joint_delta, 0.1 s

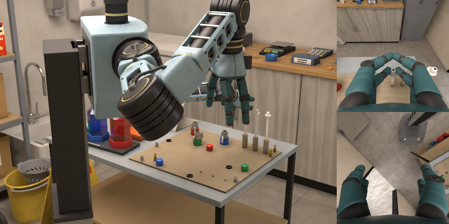R joints 108 104 -70 142 -62 115 134, 242 -340 484, 0 0 -100, 0 100 0, 112, tips 19 -66 131, 19 66 131, -19 66 131, -19 -66 131. L joints 20 23 -9 72 156 44 -33, 649 455 207, 73 50 -47, 57 -82 0, 0, tips 18 6 131, 19 -5 131, -19 -10 131, -19 13 131. Torso joints 859. Base. Camera -138 -1297 839, 23 91 -33, 97 -25 -1

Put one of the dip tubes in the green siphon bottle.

Rr500500500 L500505501516512512489501t500492495i500514492m500518491r500482492 B500500500
